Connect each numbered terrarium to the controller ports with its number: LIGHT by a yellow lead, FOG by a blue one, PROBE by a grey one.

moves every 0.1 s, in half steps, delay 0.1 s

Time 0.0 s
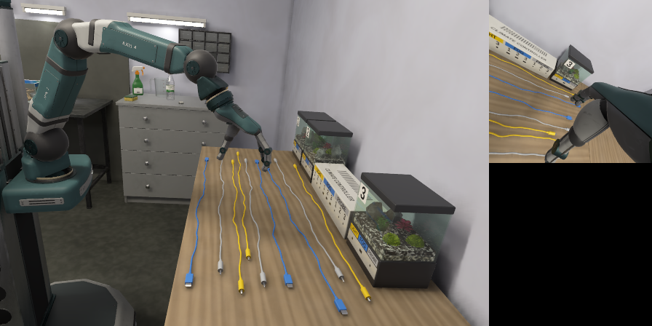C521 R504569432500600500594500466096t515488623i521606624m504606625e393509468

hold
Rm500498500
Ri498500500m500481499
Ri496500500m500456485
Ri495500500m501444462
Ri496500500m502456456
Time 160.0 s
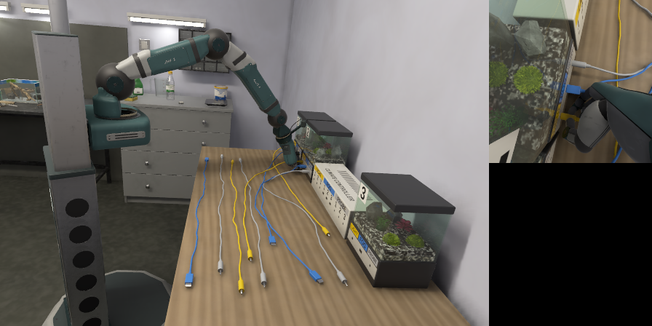C521 R567617567555554564496578438000t514537606i518557610m507545562e476506532

R528490514499494496500
R529488517
R529488517
R529488517
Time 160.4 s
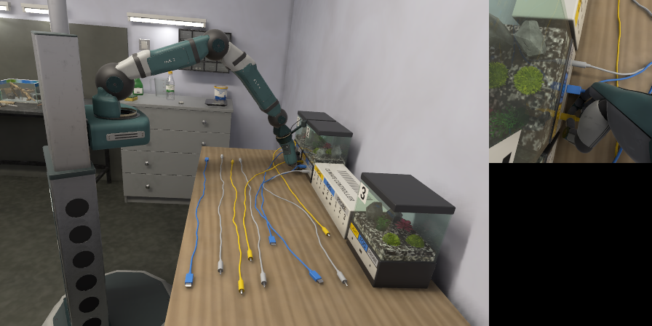C521 R567617567555554564495579438000t514537606i518557610m507545562e477507532

R530486515
R530488515
R528490514
R530492515
hold
R529492517
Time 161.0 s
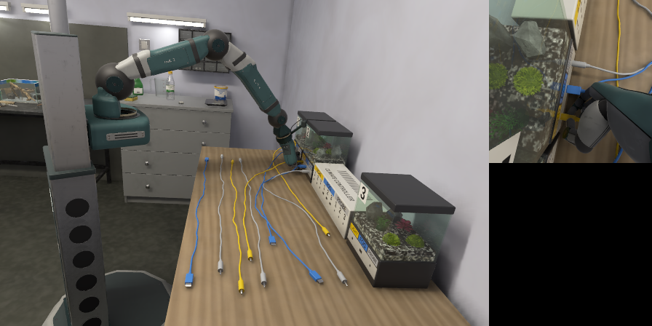C521 R567617567556553564495579439000t514536606i518556610m507545562e477507532

R529490519
hold
R527488516
R523488515
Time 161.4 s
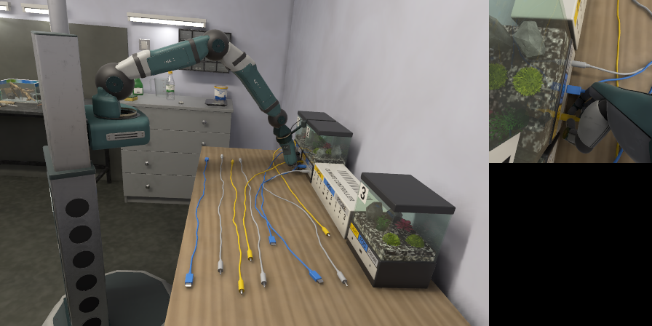C521 R567617567556553564494579439000t513536607i518556610m507545562e477507532

R517488516
hold
R517490516
hold
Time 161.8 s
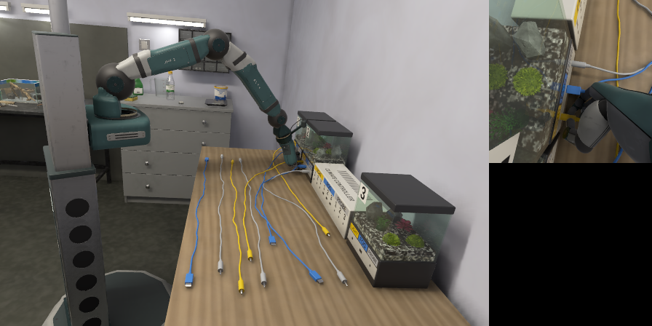C521 R567617567556553564495579439000t514537607i518556610m507545562e477506532

hold
R509494506498496500500t507523484i506477481m500500501
R500498502500500500500t505513492i503488490m500499505
R498500500t504499498i500502496m500499510
R498498502t504493501i499508498m500500508
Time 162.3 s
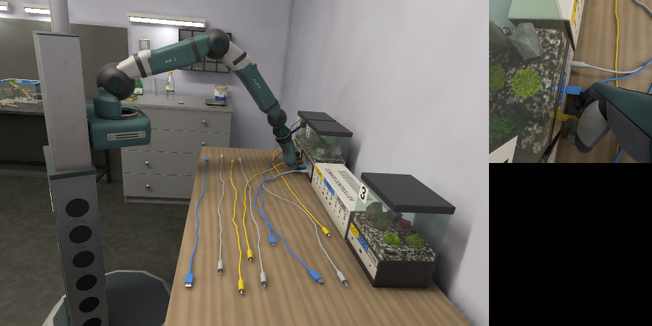C521 R567617567557552563493580440000t514536607i518556610m507544565e476506532

R497496503t504493501i499509498
R496496509t502494501i499509500m500500502
R490492506t500498499i499507499m500500502
R485486503500496500500i500505500
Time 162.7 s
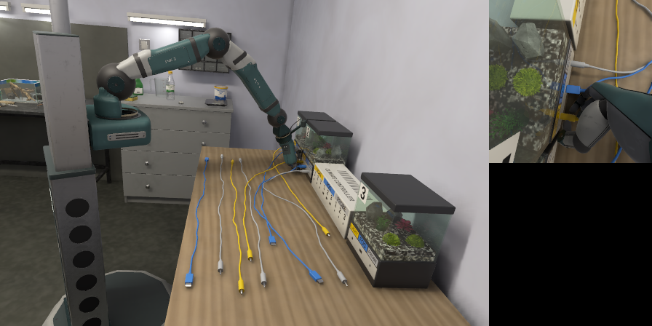C521 R567616567556553564494579439011t518529607i518564607m507544572e476505532

R475474501i500503500m500500502
R468462495498494500500
R466460476493486496500i500498501
R469466454488478491500i500497501
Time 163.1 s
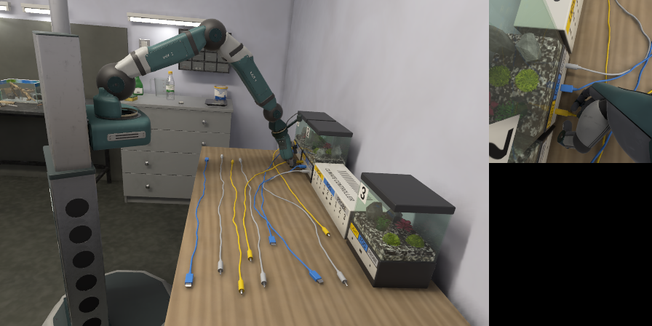C521 R561610566555553565497579438012t517529606i518568607m507544574e473499532

R477478425479466485500
R484490404472458479500i500498500
R489496393466454478500
R489498389462454479500
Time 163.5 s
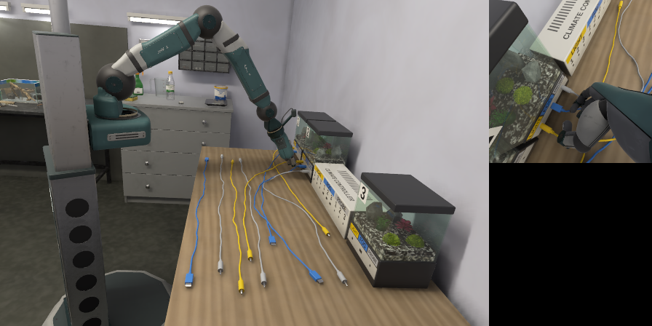C521 R556606550544558568524566429011t517529606i518565608m507544574e470490524

R489498389459456481500
R489498391459458483500
R484498394456458484500
R480498395454458486500
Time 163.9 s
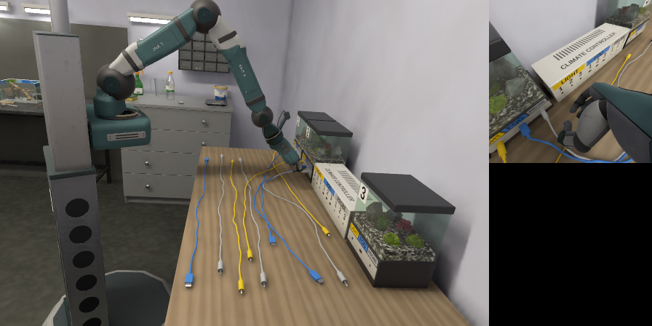C521 R554606526532573561555538426010t517529606i518565608m507544574e469487512

R476496396452460487500
R475496398451462489500
R474498402449462491500
R474498402448462493500
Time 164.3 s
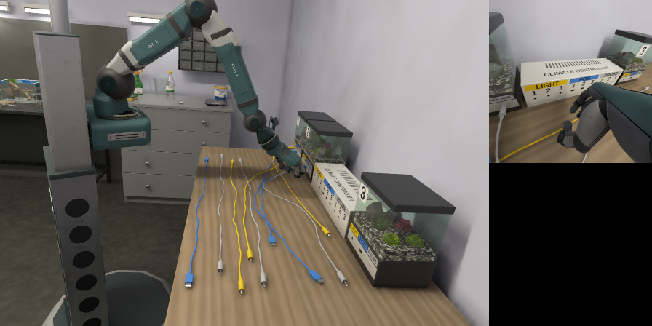C521 R549606504524588541578507438010t517529606i518565608m507544574e467484503

R474498402448464495500
R474500404447466497500
R473500406445466498500
R473500408445468500500
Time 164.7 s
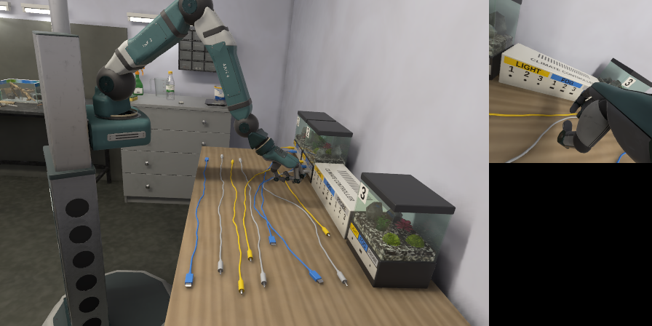C521 R543606483521597510591484462010t517529606i518565608m507544574e465482494

R473504408444470502500
R473510408443470506500
R473516408443472508500
R471522408443474508500
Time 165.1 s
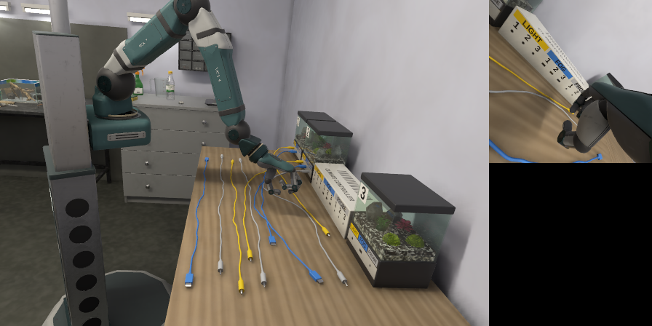C521 R538607462521594474597477492010t517529606i518565608m507544574e463483487

R471526408443474510500
R471530408442476512500
R472530412444478514500
R472528420448480513500
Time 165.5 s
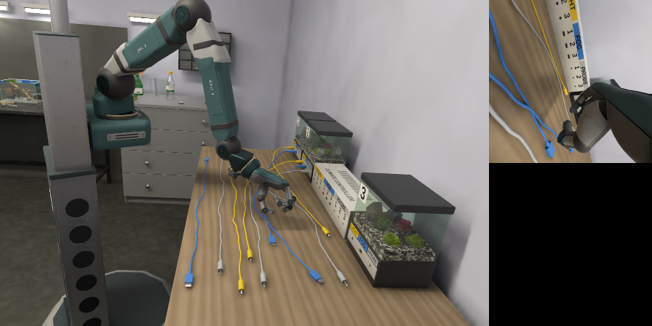C521 R532613442522578442597486519010t517529606i518565608m507544574e465489478

R478520440461486510500
R486512460476492507500
R493506478489496504500
R496502491495498503500
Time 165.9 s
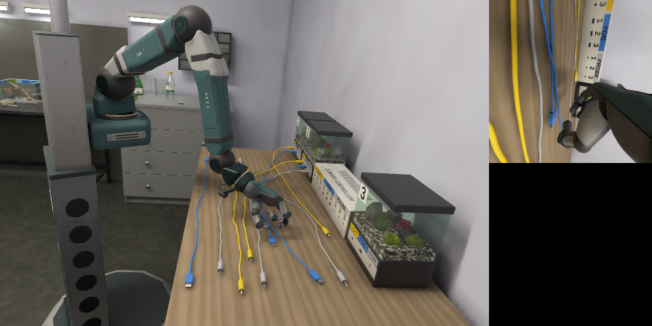C521 R529616430523563426596499529010t517529606i518565608m507544574e466495471

hold
R500500500500500500500
hold
R500500500
R500502500t500496500i500504500
R500512500
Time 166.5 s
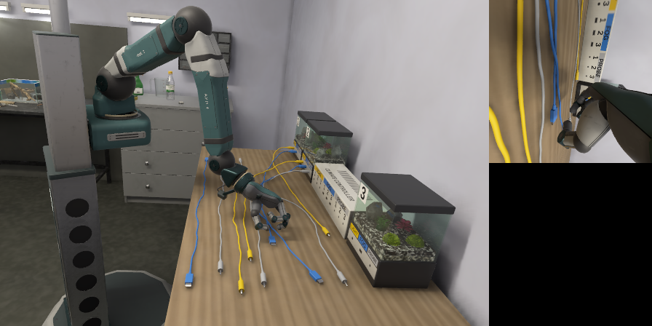C521 R528616429523562425596500529010t517529606i518565608m507544574e466496471

R500522500
R500528500
R500530500
R500524500
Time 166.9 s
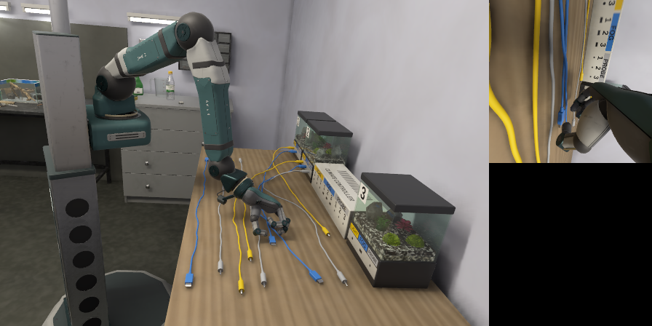C521 R528621429523562425596500529016t517525606i518569608m507544574e468499470

R500518500
R500510500
R500506502
hold
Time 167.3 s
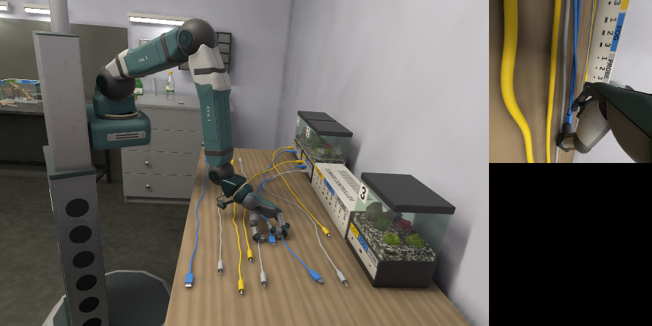C521 R529624429523562425596500529016t517525606i517569608m507544574e470503469

Ri499499500
R500504500
hold
Rt501505500i501495500
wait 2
Ri501495500
Ri501495500
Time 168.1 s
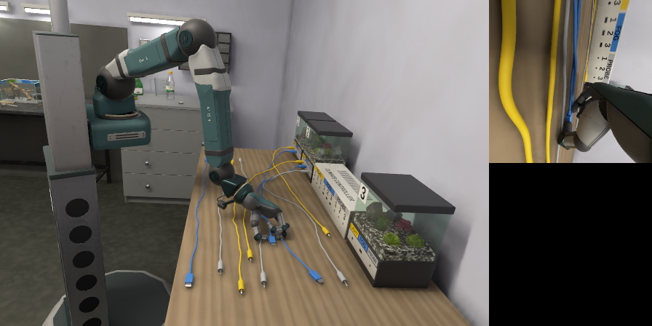C521 R529624430523562425596500529011t517529606i517565608m507544574e470503469

Rt501502500i501495500
Rt501503500i501495499
Rt500503500i500494499
Rt500503500
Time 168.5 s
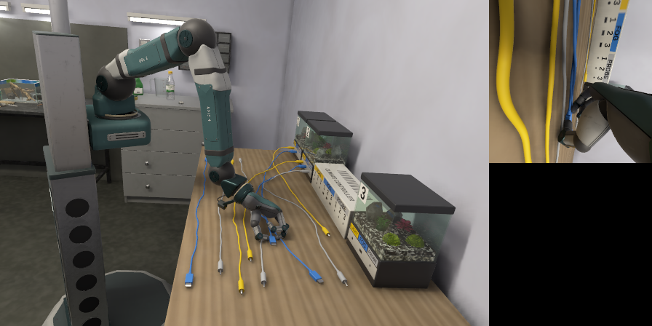C521 R529624430523562425596500529007t517531606i518562608m507544574e470503469

Rt500499500i500499500
Rt502509496i502491495m500500499
Rt503518490i504482489m500500497
Rt503524485i505477484
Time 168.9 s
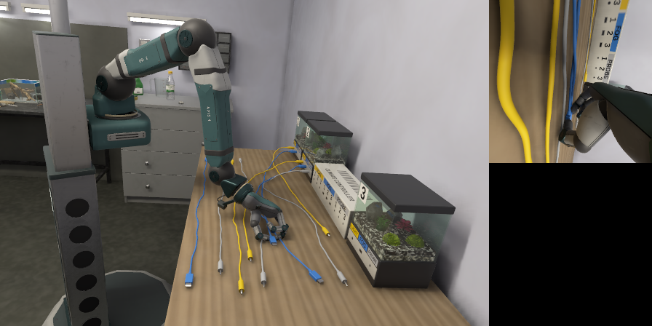C521 R529624429523562425596500529005t517532606i518560608m507544574e470503469

Rt504524485i505478485m500500497
Ri505477485m500500497
Rm500500497
Ri505477484m500500497
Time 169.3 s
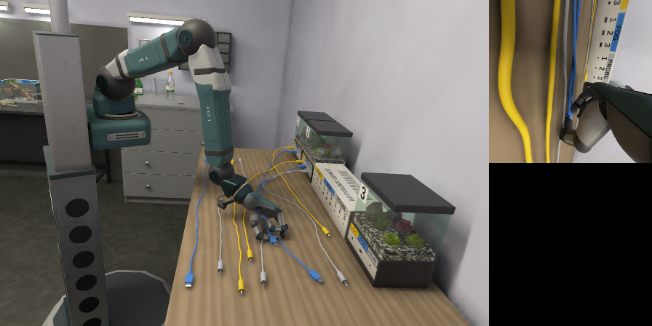C521 R529624429523562425596500529004t517533607i518560608m507544570e470503469

R498504500
R498496500t504524484i505476484m500500497
R497486503
R495474515499494506500t503523485i505477485m500500497
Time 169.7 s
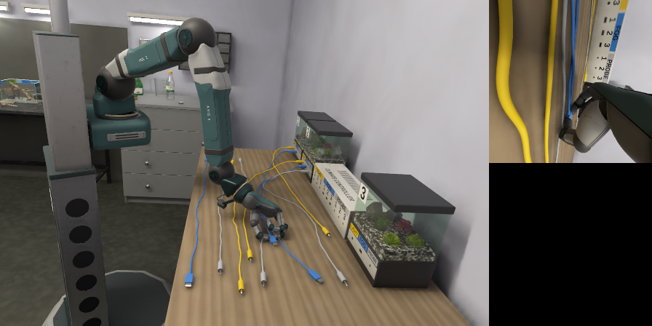C521 R529623430523562425596500529004t518533607i518560608m507544566e469502469

R493464533495488511500t502520487i504480487m500500497
R485460560493480521500t501516490i503484490
R480462584492472529500t501512493i503487493m500501497
R477464597491466533500t501514492i503486492
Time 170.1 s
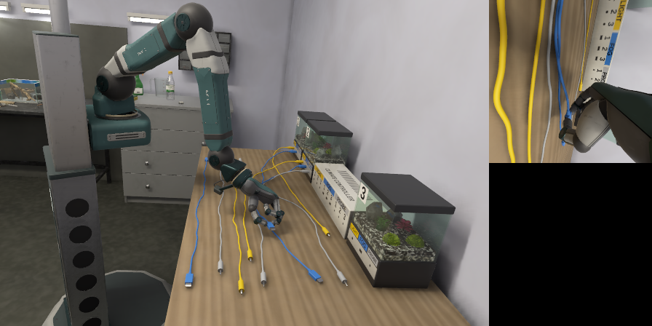C521 R526616439524562425591512539004t518533607i519559609m507544563e467494474

R475470603490462535500t502516490i502484490m500501499
R473480607490458535500t503518489i498483488
R472492609488456534500t505521487i497481487m500500501
R474504609488454534500t505523485i503478484
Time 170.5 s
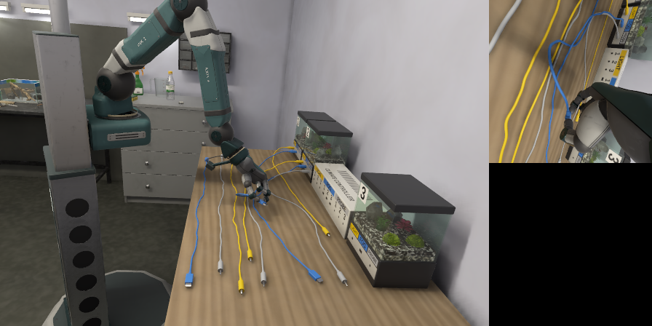C521 R520610461530563428570537561004t517533607i519559609m507545562e461481486

R475512605488452534500t504526482i505477482
R484514581488454536500i506477483
R498510547487456540500
R517506496488462545500
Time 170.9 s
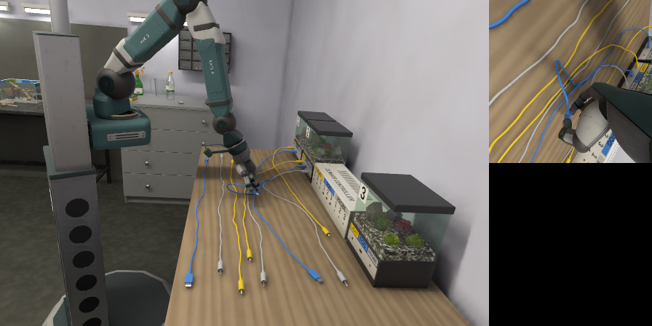C521 R516612479537565433535557575004t519533608i518559609m507545562e460477496

R533504450490466547500
R545508424493468550500
R553514417499466549500
R565518428503466544500
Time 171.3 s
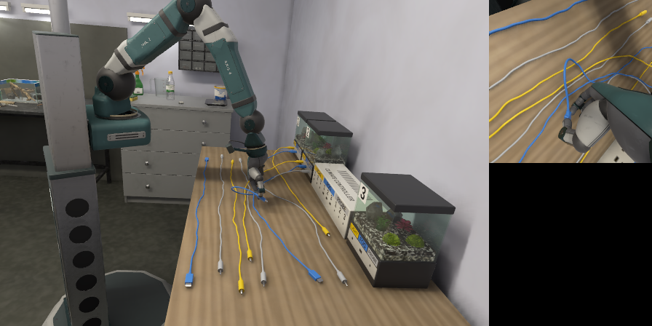C521 R524614469531572438493567574004t519533608i518559609m507545562e464482493

R579518448506466536500
R589516468508470528500
R590516483507474522500
R569514493505482513500
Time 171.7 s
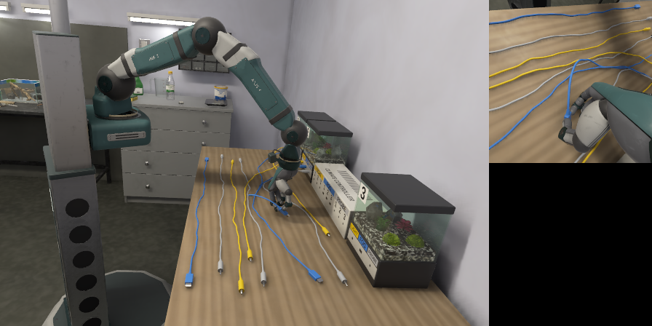C521 R541618459524582448459557571004t519533608i518559609m507545562e475500486

R544510497503490507500
R523504499
R510502500500498498500
hold
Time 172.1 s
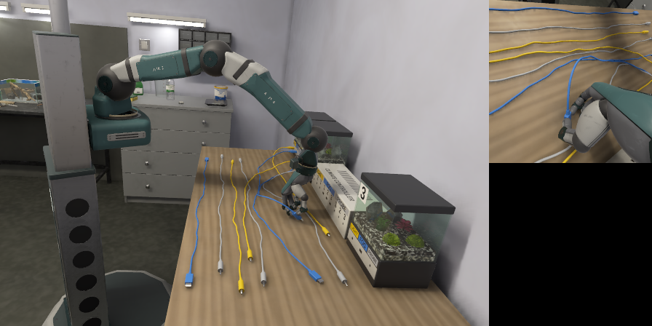C521 R549621459523584452451553569004t519533608i518559609m507545562e481514485

hold
R500500500500500500500
hold
Rt501520487i504482488
Rt500507497i501493497
Rt500499500i500501500
Rt500497500i499503500
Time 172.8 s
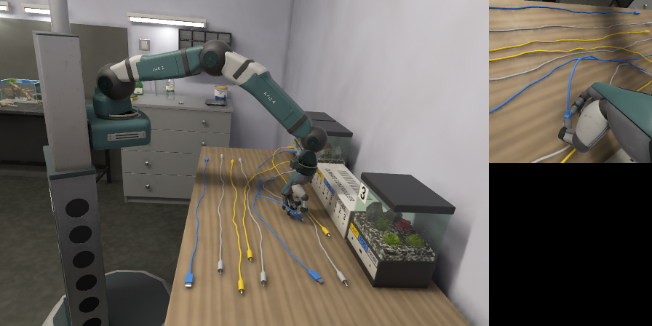C521 R549621459524584452451554569004t519533607i518559609m507545562e481514486

R500498500t500495500i499505500
R500492500t499492499i499508499m500499505
R500482500t499496499m500498507
R497470505498504498500t499499499i500503499m500498508
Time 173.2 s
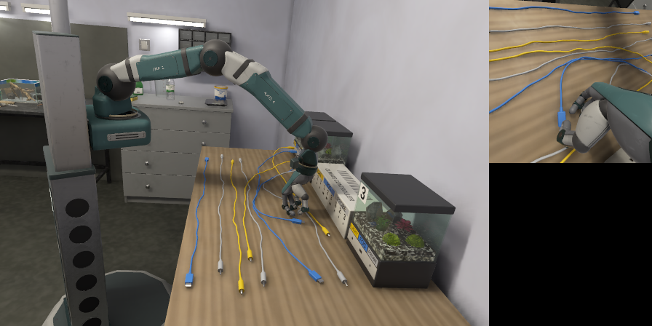C521 R549620459524584452451553569012t519528607i517564609m507545563e481514486

R493464515497510495500m500500506
R486464536496524491500m500500505
R479472557495536487500
R472478574494546480500
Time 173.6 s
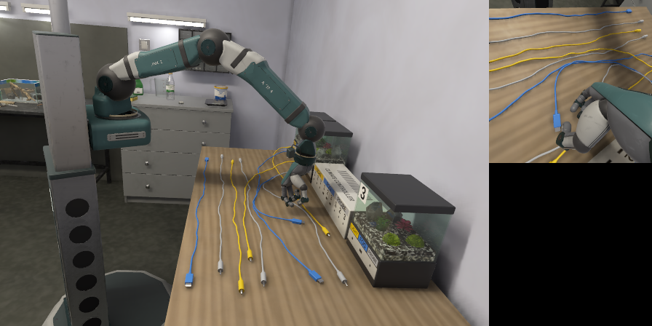C521 R547613462523582448459557572014t518527606i517567608m507543572e478505488

R467482583496554479500
R465484586501556478500
R467486585503556476500
R467486585508556475500
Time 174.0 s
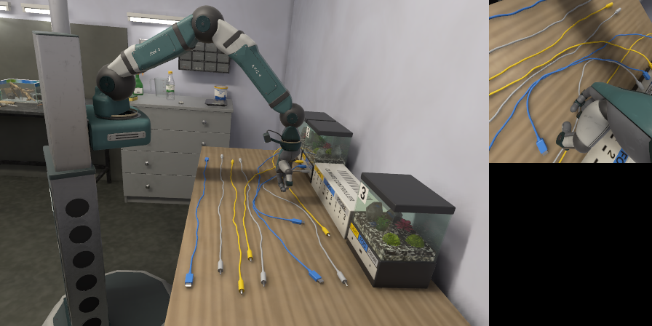C521 R540609479514578439497562579014t518527606i517567608m507543574e472491497

R465488584511554476500
R465492584516554475500
R467494583520554476500
R467496583524552477500
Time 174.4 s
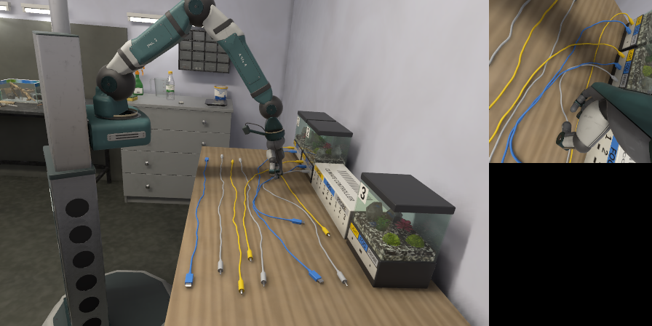C521 R533607496504581442540552576013t518527606i517567608m507543574e465481505

R466498583526550477500
R466498583529548480500
R464498580533548481500
R464498580537546481500
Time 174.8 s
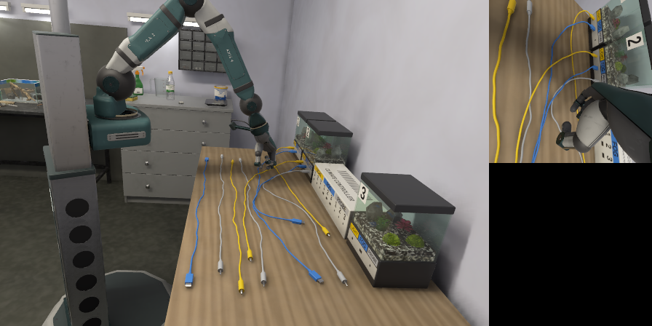C521 R525606514500591458573529562013t518527606i517567608m507543574e459475511

R464498580539544482500
R464500578543542483500
R464502578544540485500
R462504578548538488500
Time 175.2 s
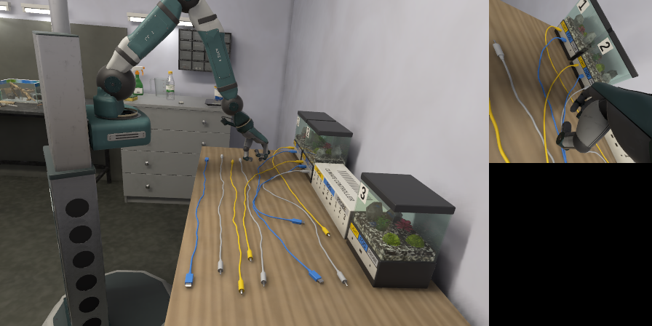C521 R518606531503599485592503539013t518527606i517567608m507543574e455473517

R463508576549534490500
R463518576551532491500
R463524574555530494500
R463528574556528496500
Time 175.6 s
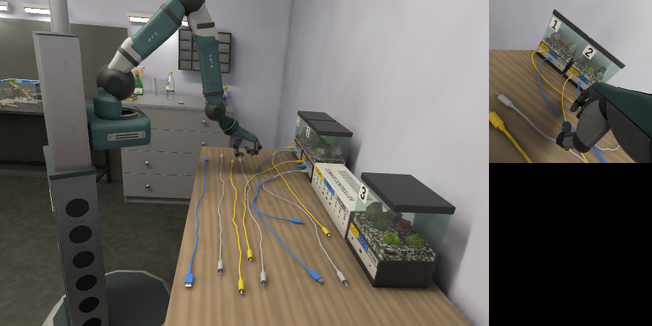C521 R510608548511598519598487512013t518527606i517567608m507543574e456476524

R466530572558524498500
R468530571555520500500
R470528563551516503500
R475520548538510502500
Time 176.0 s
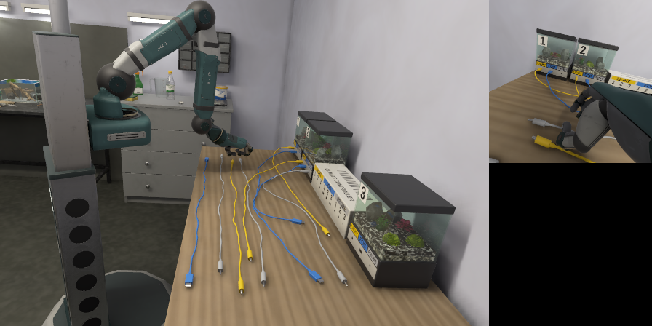C521 R504613562518585550598485490013t518527606i517567608m507543574e464488536

R485512530526506502500
R493508515514504501500
hold
R499500504
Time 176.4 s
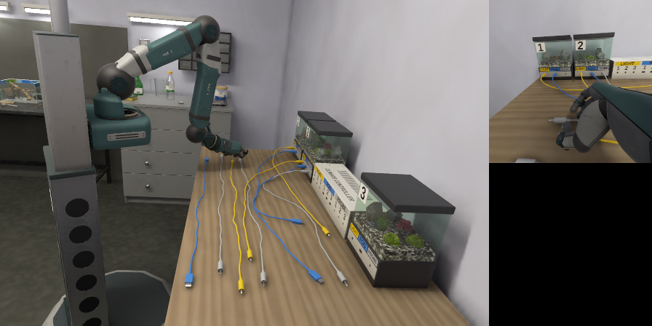C521 R500616572521570569597491479013t518527606i517567608m507543574e467497543

hold
R500500500500500500500
hold
R502500502
R513506515500498500500
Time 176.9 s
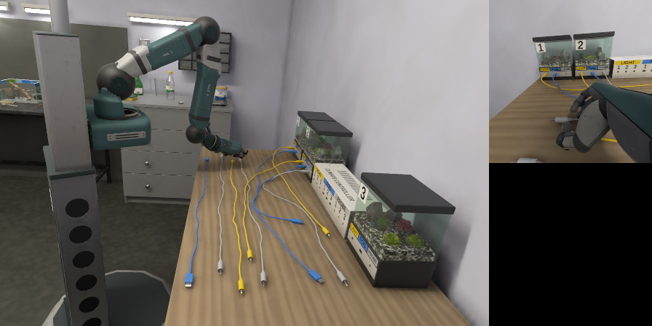C521 R499616572521569569597491479013t518527606i517567608m507543574e467497543

R527514526
R528520529500498500500
R522524523500498500500
R512524513
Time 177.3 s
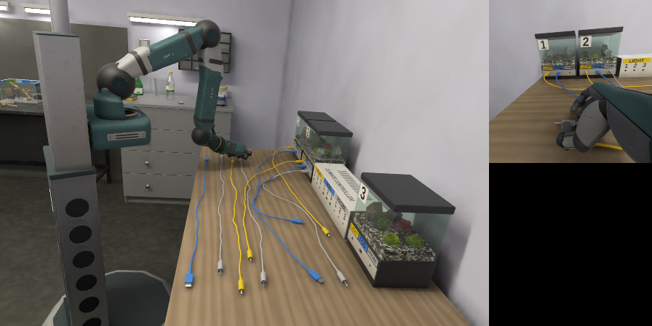C521 R504620577520569569598491481013t518527606i517567608m507543574e467499545

R505522503
R502518500
R500514500
hold
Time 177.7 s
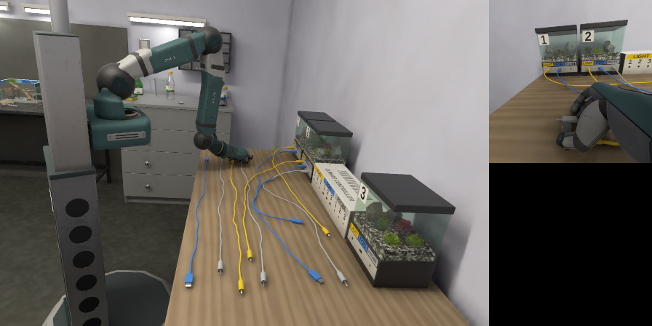C521 R505624578520569570598491481013t518527606i517567608m507543573e469504546

R500504500m499501501
hold
Rm499501502
R500502500t499501500
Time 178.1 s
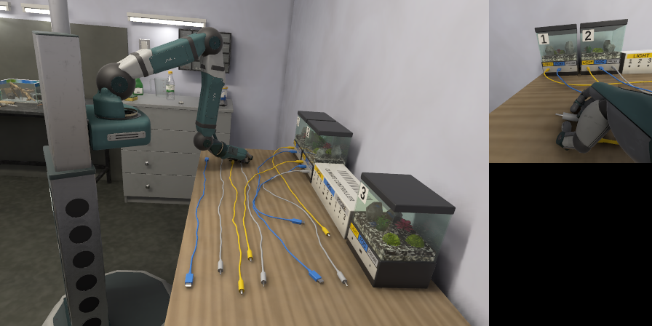C521 R505624578520569569598491481014t518527606i517567608m506544573e469505546

Rm500500502
Rm500500502
hold
Rm500500502
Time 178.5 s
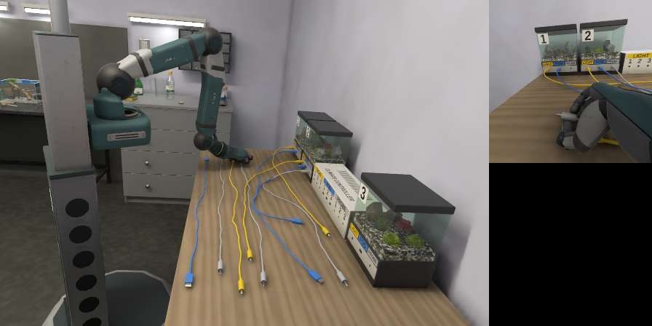C521 R505624578520569569598491481013t518527607i518567608m506544574e469505546

Rt500503500i500497500
Rt500505500i500495500m501500500
hold
Ri501495500
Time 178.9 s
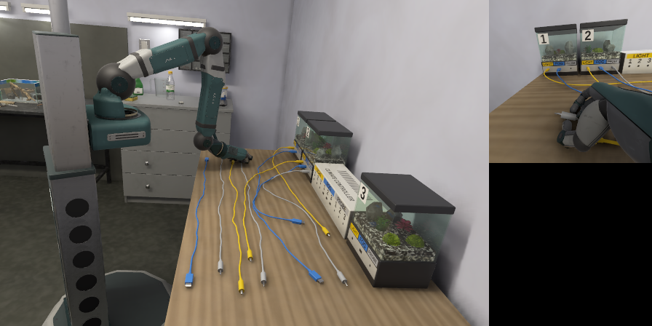C521 R505624578520569569598491481009t518530607i518564608m506543574e469505546

Ri501495500
Rt500502500i501495500
Rt499497500i500495500
Rt500502498i500496498m499500500
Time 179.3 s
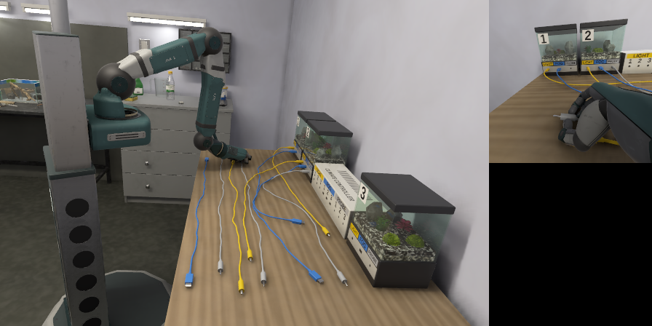C521 R505624578520569569598491481004t518532607i519559608m507543574e469505546

Rt501512494i502489493m499500498
Rt502521488i504483487m500500497
Rt503522487i505481486m500500497
Rt502518490i504483489m500500497
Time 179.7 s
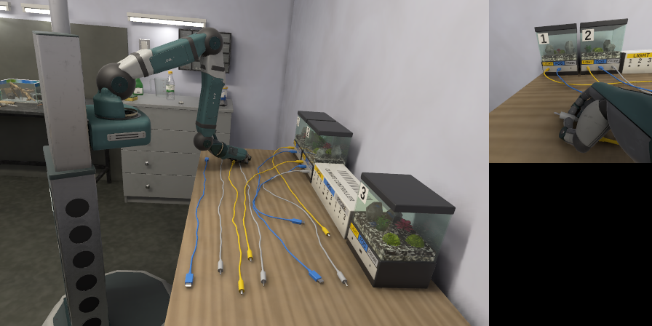C521 R505625578520569569598491481000t518535606i519556607m506543571e469505546

Rt501514492i503486492m500500497
Rt500510495i502489495m500500497
Ri502490494m500500497
Rm500500497
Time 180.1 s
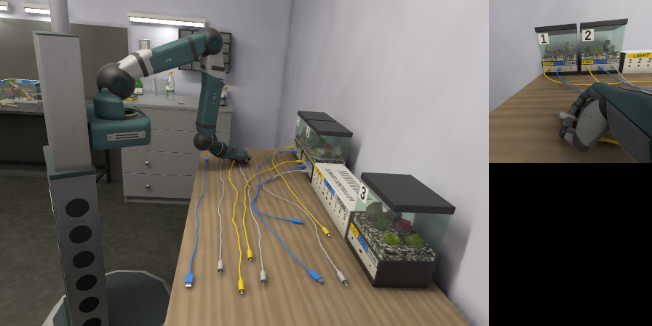C521 R505625578520569569598491481000t518535606i519556608m506544568e469505546

R500494500
R500486500m500500497
R508476502503504505500
R520466502508510512500
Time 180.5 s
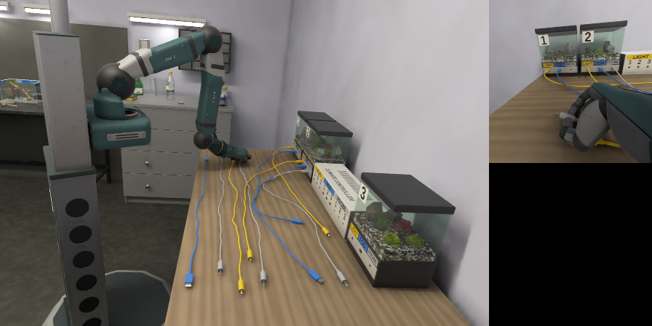C521 R505623578519569570598492481000t518535606i519556608m506544565e469504546

R540462505515518524500m500501499
R558464507521528533500
R570466507524534538500t501512493i503488492
R574466506526538540500t501515491i503485490
